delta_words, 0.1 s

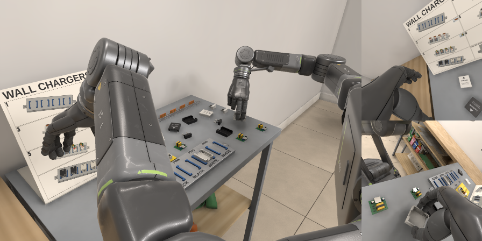R 244 472 925, 0 100 0, -23 0 -97, 36, tips 15 20 124, 24 70 126, 6 70 125, -9 40 58, -21 40 53. L -173 316 425, 0 100 0, 91 0 -42, 96, tips 15 12 123, 21 -106 124, 4 -106 125, -13 -107 122, -28 -104 102. Base. Camera 525, 1 48 88, 100 -3 0

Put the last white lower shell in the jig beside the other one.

R left 31 up 21 near 50 tipnear 2 cw 9 close 14t501512498i499494499m500495499r500501499l500501499 L near 1 tipaway 0 B500500500
